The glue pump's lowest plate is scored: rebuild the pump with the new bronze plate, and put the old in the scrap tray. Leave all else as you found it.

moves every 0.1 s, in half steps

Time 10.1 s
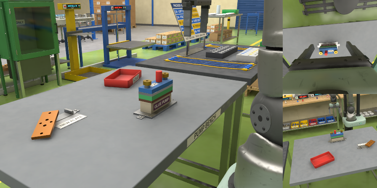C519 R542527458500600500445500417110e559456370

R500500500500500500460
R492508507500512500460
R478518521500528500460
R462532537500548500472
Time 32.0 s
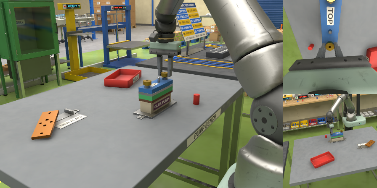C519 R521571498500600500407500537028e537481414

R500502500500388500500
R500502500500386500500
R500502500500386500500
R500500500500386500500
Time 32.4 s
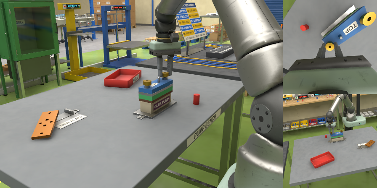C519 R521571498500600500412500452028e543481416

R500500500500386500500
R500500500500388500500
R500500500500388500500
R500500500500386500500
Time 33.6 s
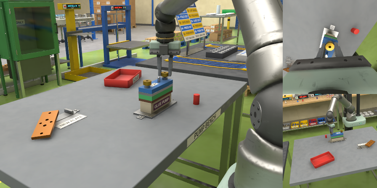C519 R521571498500600500598500482028e559483421

hold
R500502500500500500500
hold
R500502500500502500510
R500502500500512500509
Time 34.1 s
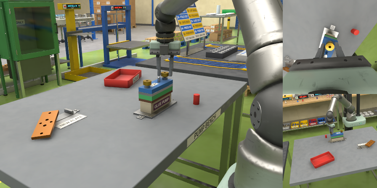C519 R521571498500600500598500481038e560483421

R500502500500528500500
R500498500500564500500e490498497
R500498500500596500500
R500500500500610500500
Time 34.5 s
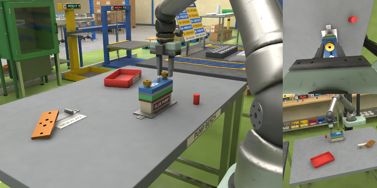C519 R521571498500600500573500432037e557482420

R498500501500614500500
R500500500500614500500
R500500500500612500500
R500500500500612500500
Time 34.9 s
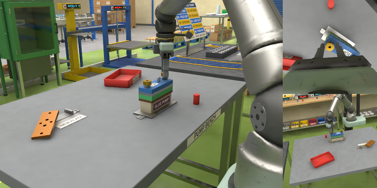C519 R521571498500600500495500400037e551481418

R500500500500614500500
R500500500500614500500
R500498500500614500500
R500500500500612500500
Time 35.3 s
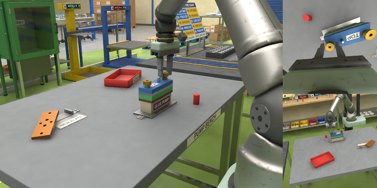C519 R521571498500600500420500440037e545481416

R500500500500612500500
R500500500500614500500
R500500500500614500500
R500500500500612500500
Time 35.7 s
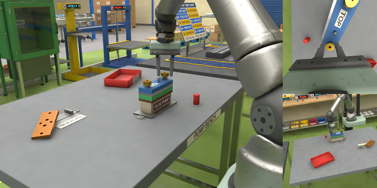C519 R521571498500600501403500523037e539481414

R500500500500612500500
R500500500500614500500
R500502500500614500500
R500502500500612500500
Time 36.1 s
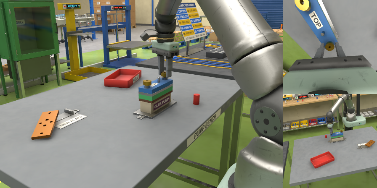C519 R521571498500600500455500589037e532482413

R500500500500612500500
R500498500500614500500
R500500500500614500500
R500502500500612500500
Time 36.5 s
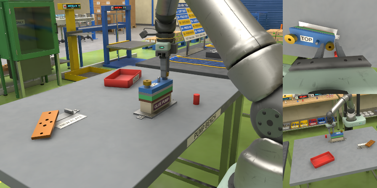C519 R521571498500600500540500592037e526485412

R500500500500602500463
hold
R500500500500494500500
R500500500500440500500
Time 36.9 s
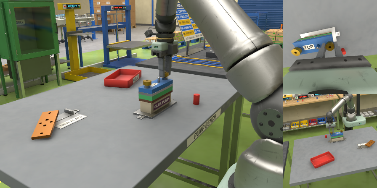C519 R521571498500600500560500580028e523486412

R500500500500402500500
R500500500500388500500
R500500500500388500500
R500500500500388500500
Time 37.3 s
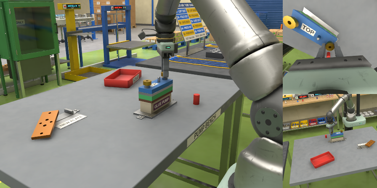C519 R521571498500600500480500598028e529483412

R500500500500386500500
R500500500500386500500
R500500500500386500500
R500500500500386500500
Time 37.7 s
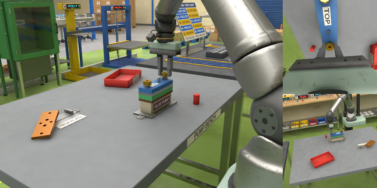C519 R521571498500600500412500547028e535482414

R500500500500388500500
R500500500500388500500
R500500500498386501500
R500500500498386501500
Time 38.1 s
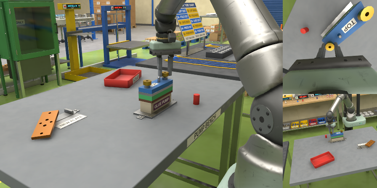C519 R521571498500600500407500462028e541481415

R500500500500386500500
R500500500500386500500e533500510
R500500500500388500500
R500500500500388500500
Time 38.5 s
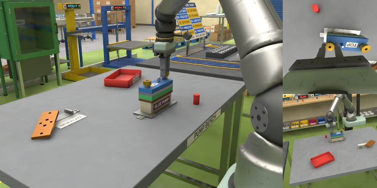C519 R521571498500600500469500405028e548481417

R500500500500386500500
R500500500500386500500
R500500500500388500500
R500500500500388500500
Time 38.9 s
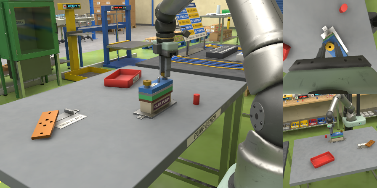C519 R521571498500600500553500415028e554482419

R500500500500386500500
R500500500500386500500
R500500500500394500500
R500500500500436500500
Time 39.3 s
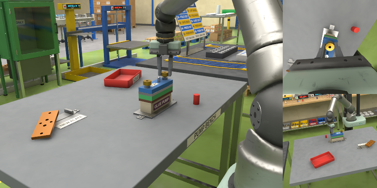C519 R521571498500600500598500479028e559483421

R500500500500478500500
hold
hold
R500500500499512498510
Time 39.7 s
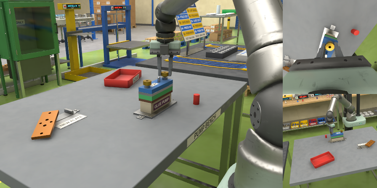C519 R521571498500600500598500482028e560483421

R500500500499530498509
R500500500500564500500
R500500500500598500500
R500500500500610500500
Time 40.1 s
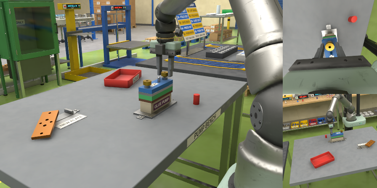C519 R521571498500600500573500432037e557482420

R500500500500612500500
R500500500500614500500
R500500500499614498500
R500500500499614498500
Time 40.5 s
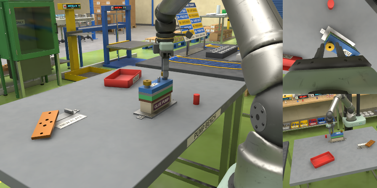C519 R521571498500600500495500400037e550481418

R500500500500614500500
R500500500500612500500
R500498500500612500500
R500498500500614500500
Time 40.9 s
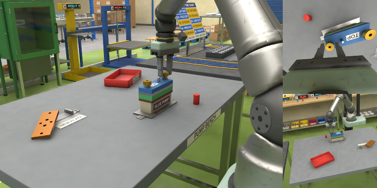C519 R521571498500600500420500440037e544481416

R500500500500614500500
R500502500500612500500
R500502500500612500500e479502495
R500500500500614500500
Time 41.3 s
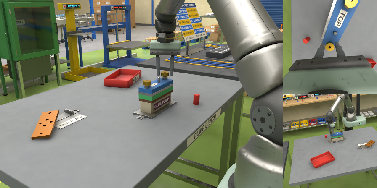C519 R521571498499600500403499523037e539481415

R500500500500614500500
R500500500500612500500
R500500500500612500500
R500500500500614500500
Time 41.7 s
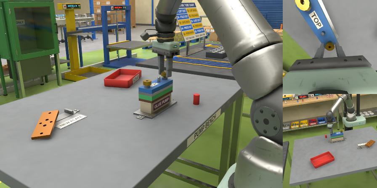C519 R521571498500600500455500589037e533482413

R500500500500614500500
R500500500500612500500
R500500500500612500500
R500500500500612500500
